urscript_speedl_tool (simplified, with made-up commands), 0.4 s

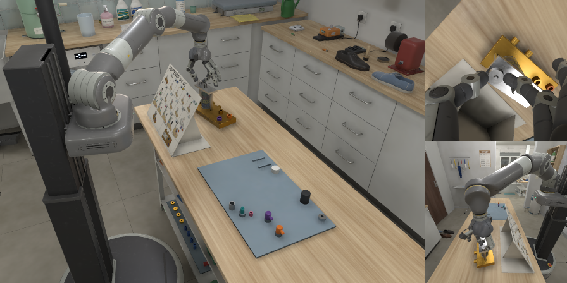R -66 760 1694, -1 100 0, 96 1 -29, 23, tips 0 -25 175, 30 96 175, 0 22 177, -30 94 176. Base. Camera 936, 0 57 82, 100 0 0

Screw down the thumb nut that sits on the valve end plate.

speedl(in_tool([0.001, 0.002, -0.013, -0.01, 0.01, -1.43]), a=5)
rq_move(197)
set_thumb([0.000, -0.011, 0.003])
set_index([0.000, 0.050, -0.030])
set_middle([0.000, 0.015, 0.003])
set_ring([0.000, 0.042, -0.022])
set_base([0.000, 0.000, 0.000])
